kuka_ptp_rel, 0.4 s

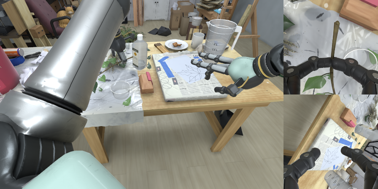R joints 116 21 -102 97 -43 16 90, 576 113 271, 19 61 -77, -5 79 61, 35, tips 0 -27 145, 23 102 130, 0 25 146, -23 102 130. L joints 116 16 121 61 65 29 -105, 608 590 157, 19 0 -98, -41 -91 -7, 0, tips 0 10 129, 23 -84 142, 0 -4 131, -23 -84 142. Torso joints 665. Camera 120 54 595, 56 46 -70, 63 -77 0

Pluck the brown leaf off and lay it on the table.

R: PTP_REL {A1 -5.68, A2 2.81, A3 1.17, A4 3.32, A5 8.49, A6 -7.68, A7 -1.49}
R: GRIP(35.3)
L: PTP_REL {A1 4.11, A2 1.20, A3 3.98, A4 2.33, A5 -4.58, A6 3.97, A7 12.33}
L: GRIP(0.5)
L: SET_thumb({thumb_x 0.0, thumb_y -2.1, thumb_z -1.9})
L: SET_index({index_x 0.0, index_y 2.7, index_z 0.8})
L: SET_middle({middle_x 0.0, middle_y 2.0, middle_z -2.9})
L: SET_ring({ring_x 0.0, ring_y 1.5, ring_z 0.8})
SET_torso({t1 2.1})
